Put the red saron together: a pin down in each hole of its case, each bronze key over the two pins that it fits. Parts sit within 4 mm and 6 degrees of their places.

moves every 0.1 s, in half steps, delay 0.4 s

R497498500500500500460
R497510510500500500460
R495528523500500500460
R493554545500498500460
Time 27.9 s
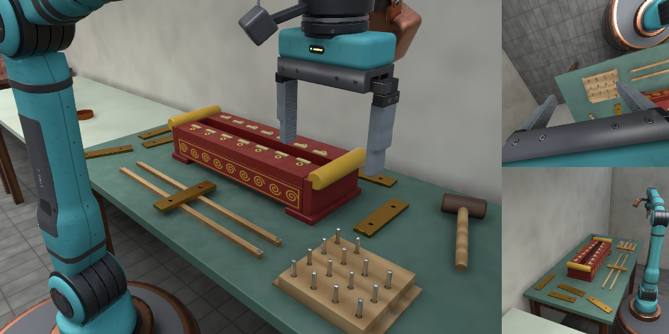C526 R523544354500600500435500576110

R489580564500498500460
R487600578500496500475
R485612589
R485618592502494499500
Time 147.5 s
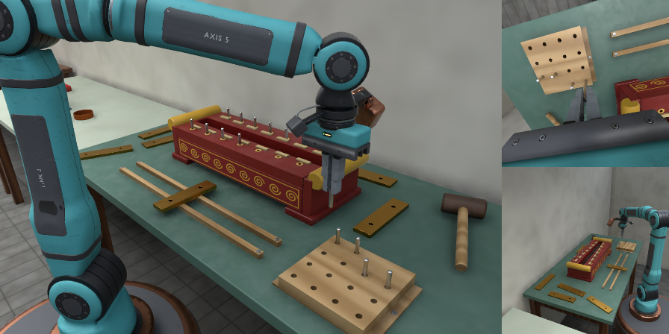C526 R537589413500600500431500572007

R437492639
R437496639
R437500639
R437502639
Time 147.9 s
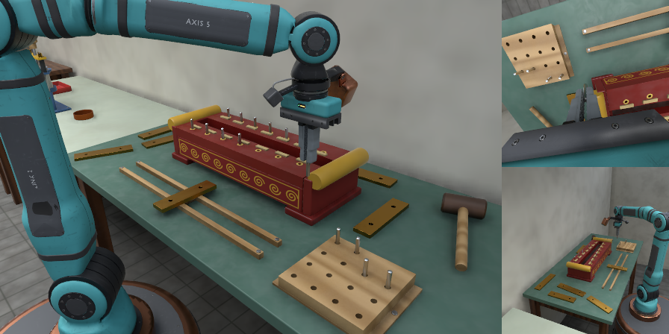C526 R528582435500600499431501572007

R437504639
R438506637
R440510633
R445514623
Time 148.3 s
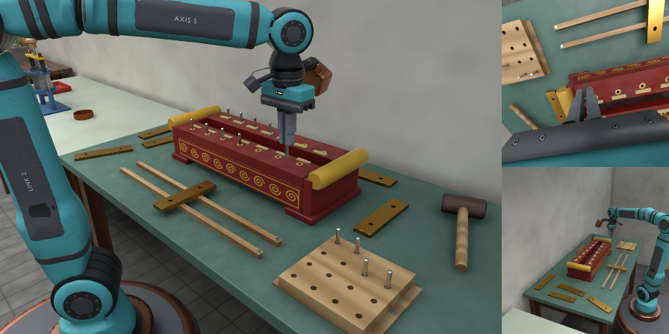C526 R519582456500600499431501572007

R453520602
R464524577
R476528549
R487528526
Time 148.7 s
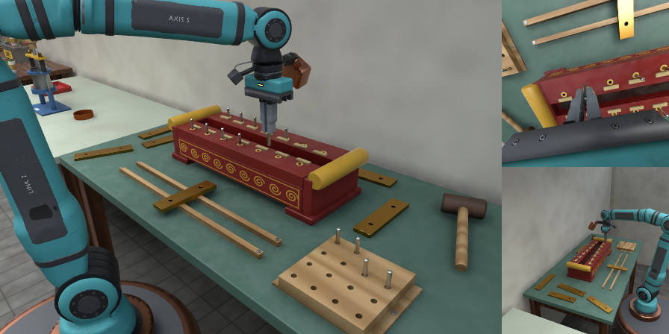C526 R510583477500600499431501572007

hold
R497512502
hold
hold
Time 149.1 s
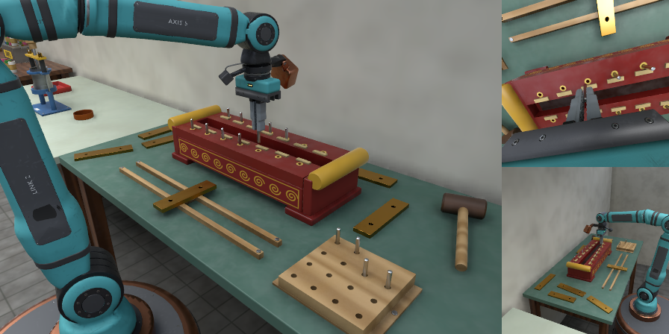C526 R505586489500600500431500572007

hold
hold
R499506498
R499516498
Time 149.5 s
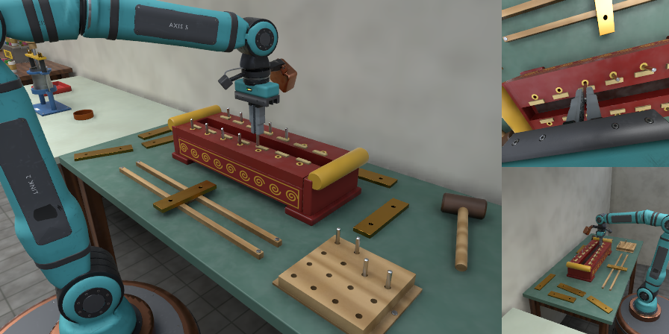C526 R504589490500600500431500572007

R499524498
R499526498
R499528498
R499528498
R499532498
R499536498
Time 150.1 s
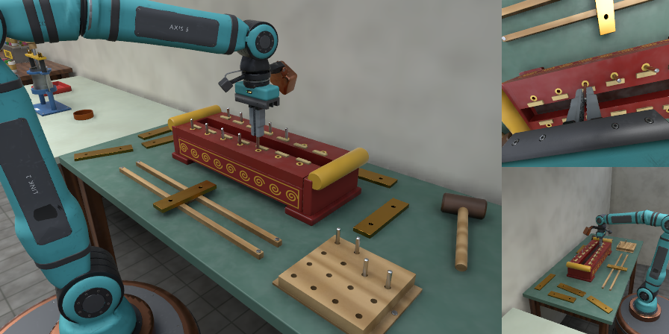C526 R504591490500600500431500572007

R499542498
R497546500
R497546500
R497544500
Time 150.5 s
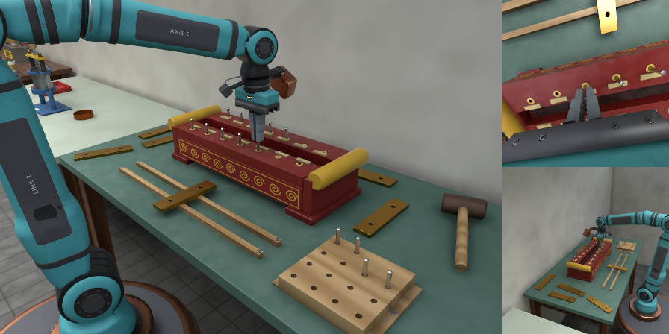C526 R504594490500600500431500572007

R499536498
hold
R499516498
R499508498
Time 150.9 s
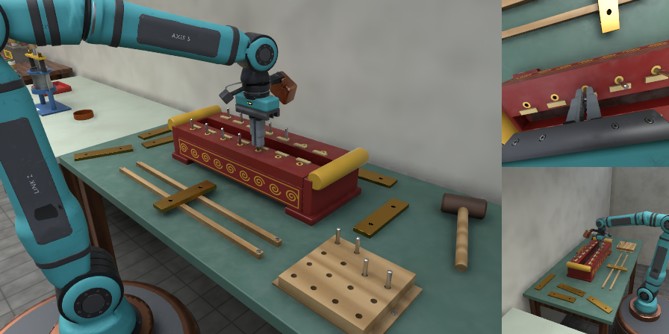C526 R504598490500600500431500572007

R499502498
R499496498
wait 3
R499496498500500500515
hold
hold
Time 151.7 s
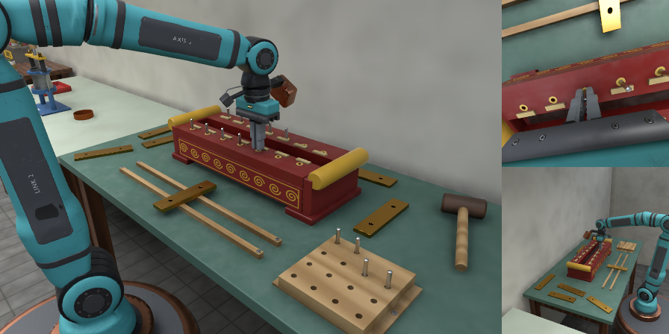C526 R504599490500600500431500572007

hold
R497494500
R497474500
R499450498
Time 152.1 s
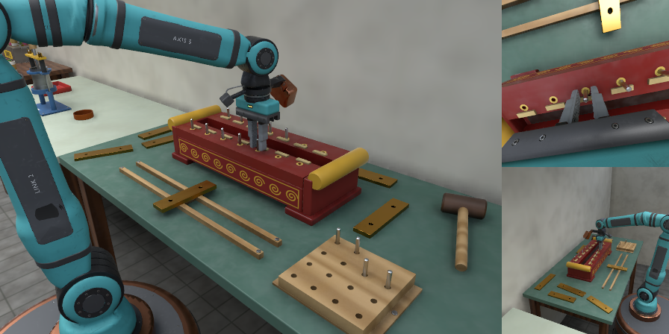C526 R504599490500600500431500572022

R501424494
R506412484
R519420457
R531438429
R547462400
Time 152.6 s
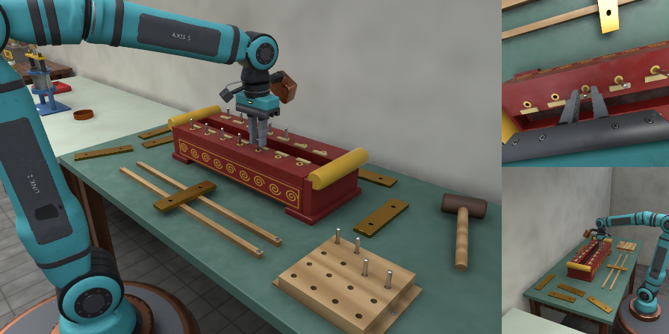C526 R504595490500600500431500572022

R556480379
R562492367
R563498361
R564498359
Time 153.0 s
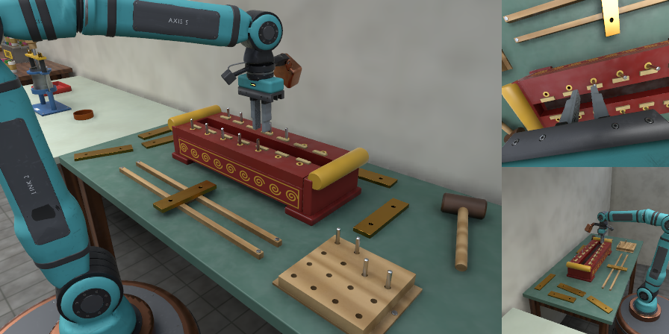C526 R507584483500600500431500572022

R564498359
R565498358
R565500358
R565502358
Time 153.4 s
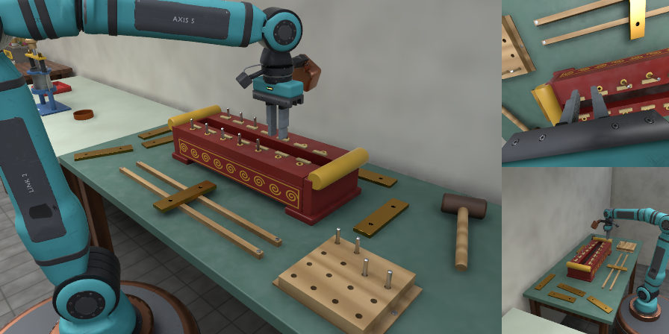C526 R515582466500600501431499572022

R567504359
R565508360
R565516360
R563524361
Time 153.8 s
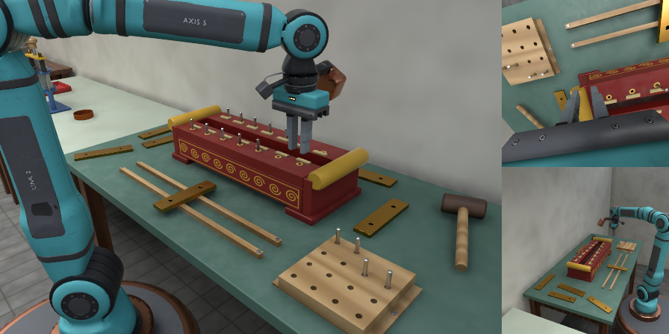C526 R527582443500600501431499572022

R563536364
R559552369
R555570380
R547594398
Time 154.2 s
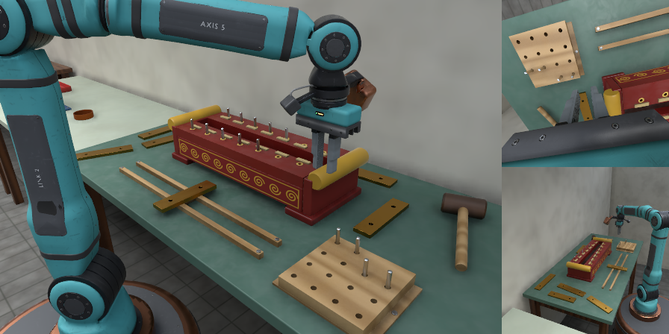C526 R537584422500600501431499572022

R537610417
R524612444
R513604466
R504584485
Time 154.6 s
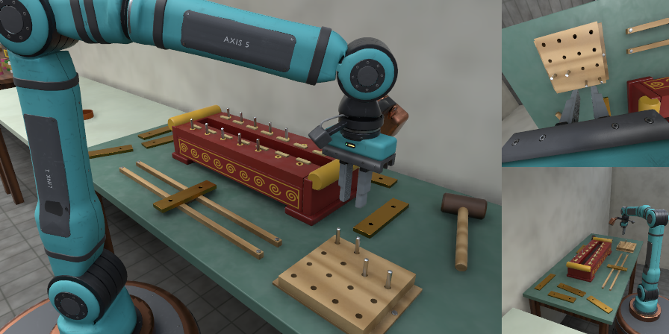C526 R545590404500600501431499572022

R501568494
R499552498
R497542500
R498526501
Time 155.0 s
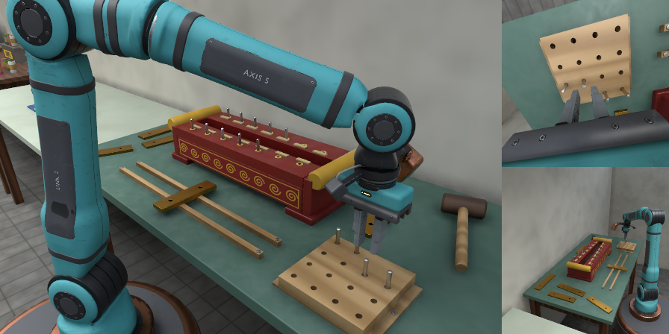C526 R550609393500600500431499572022

R498512501
hold
R497500500
hold
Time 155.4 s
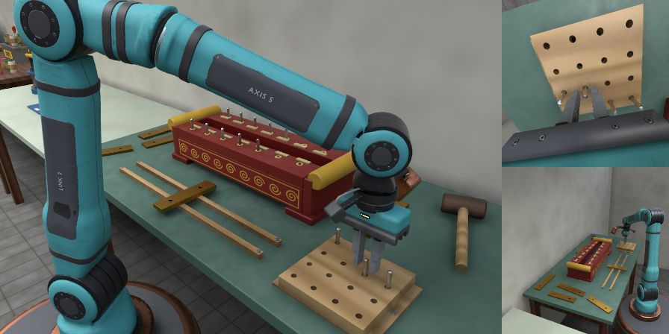C526 R550617393500600500431500572022

R497498500
R497498500500500500478
hold
hold
R498496501
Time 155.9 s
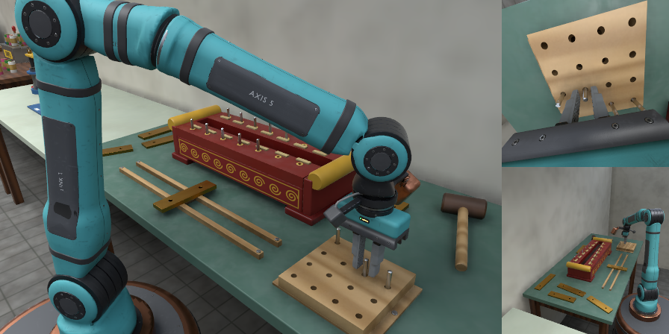C526 R550619393500600500431500572022

R498492501
R498474501
R498450501
R497420502
R497394510
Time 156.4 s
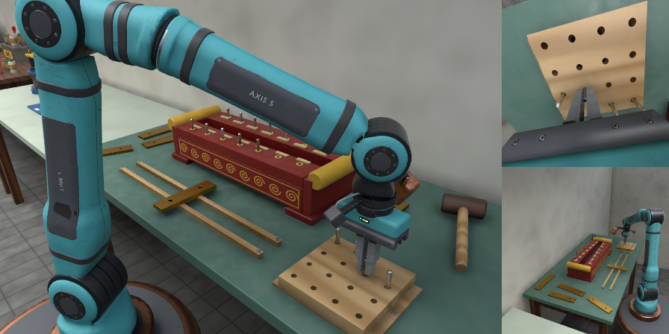C526 R550619393500600500431500572007

R494378529
R490370551
R483380583
R479396608
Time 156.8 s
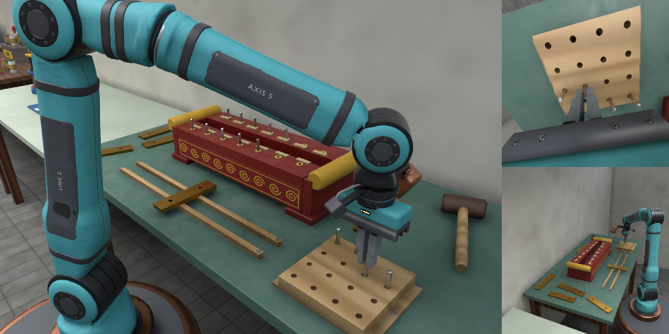C526 R551613393500600500431500572007

R477418629
R475438641
R475454648
R474468653
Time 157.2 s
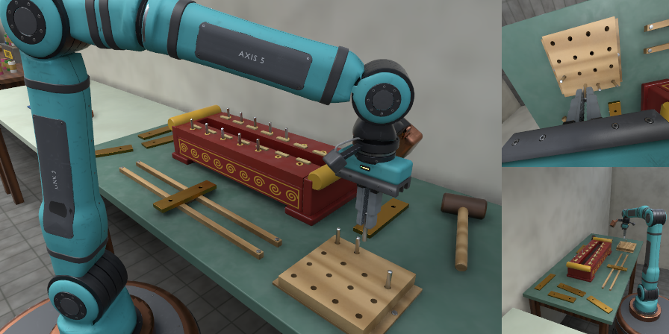C526 R550595399500600500431500572007

R474480656
R472488657
R472492657
R472496657
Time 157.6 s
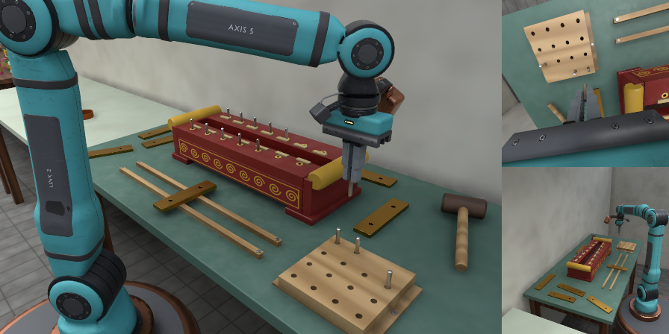C526 R547584419500600499431500572007

R474500656
R473502659
R473504659
R473506659
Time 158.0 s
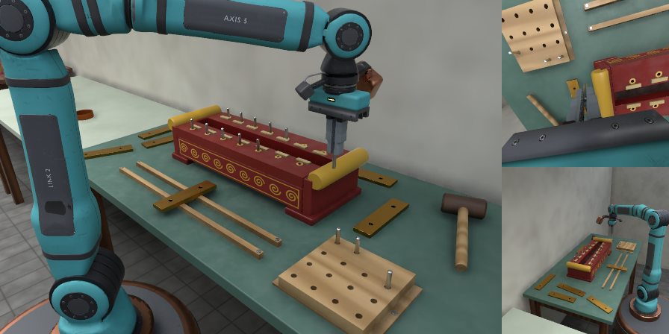C526 R543582443500600499431500572007

R474510653
R476514642
R480520620
R484522595
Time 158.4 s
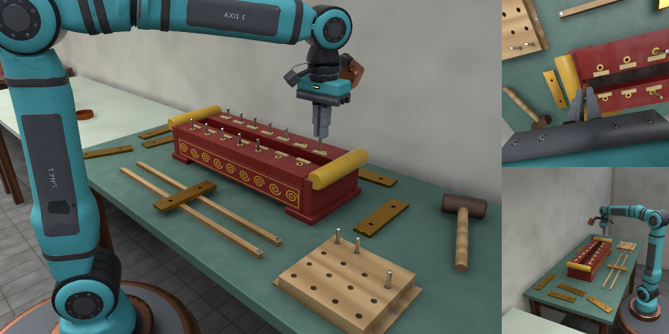C526 R539582466500600499431500572007

R490528561
R492528533
R495522513
hold
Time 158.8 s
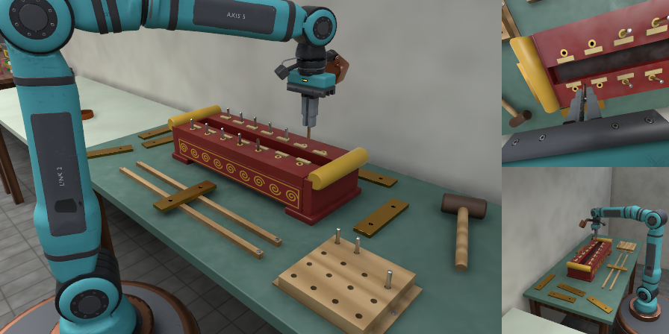C526 R536584488500600499431500572007

hold
hold
hold
hold
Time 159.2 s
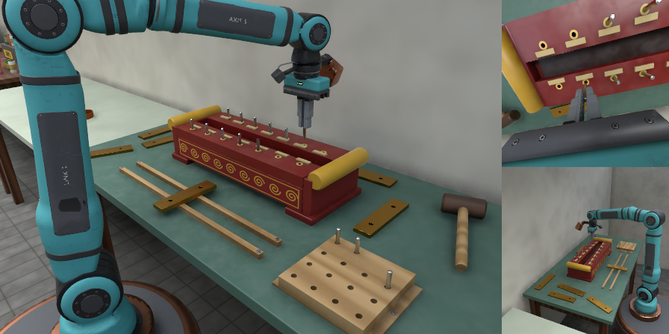C526 R535588496500600500431500572007

R499506498
R499514498
R499524498
R497526500
R497528500
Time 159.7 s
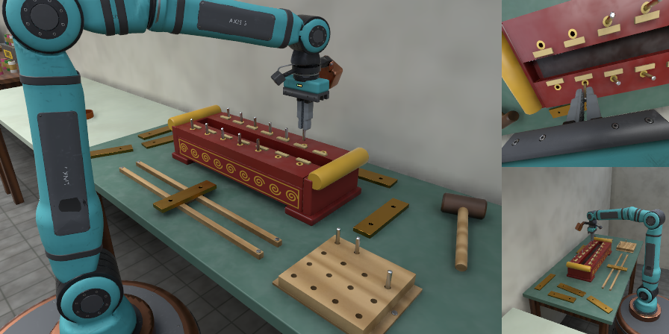C526 R535589496500600500431500572007

R497528500
R497530500
R497536500
R497542500
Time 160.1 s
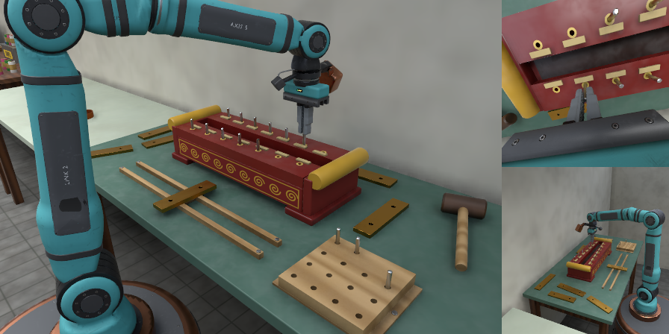C526 R535592496500600500431500572007

R498546501
R500546500
R499544498
R497538500
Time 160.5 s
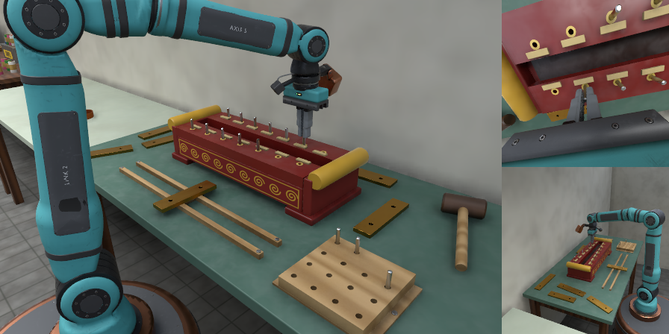C526 R535595496500600500431500572007

R497528500
R497516500
R497508500
R497502500
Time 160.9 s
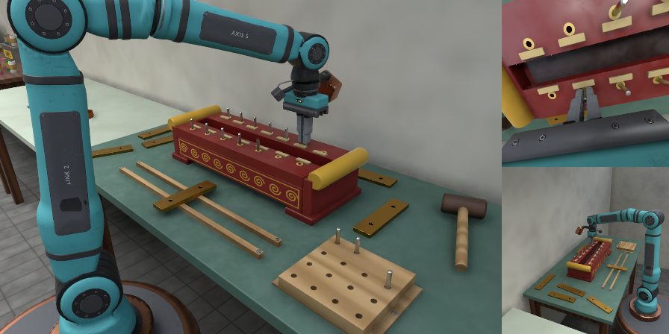C526 R535599496500600500431500572007

R497496500
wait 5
R497494500
hold
hold
R496494501500500500515
hold
hold
hold
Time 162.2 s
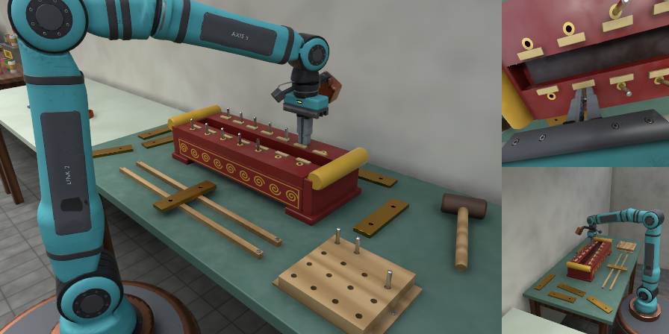C526 R535599496500600500431500572007

R499484498
R499460498
R499434496
R501412487
R506412464
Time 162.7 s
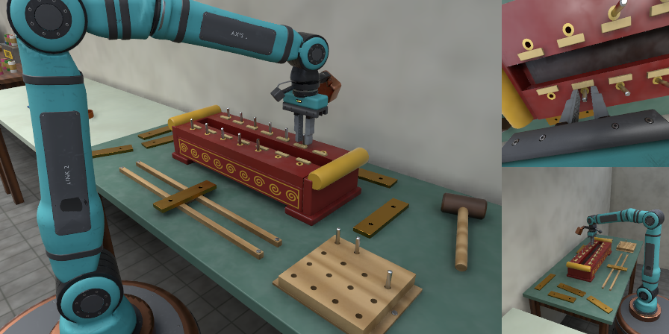C526 R535599496500600500431500572022

R513430432
R520454397
R526476371
R529488354
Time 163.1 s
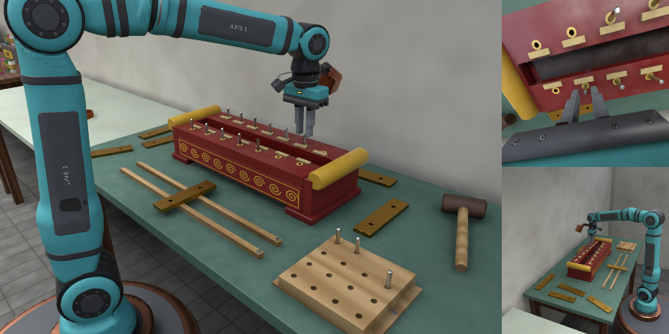C526 R535591496500600500431500572022

R529494347
R529496344
R531498343
R532498342
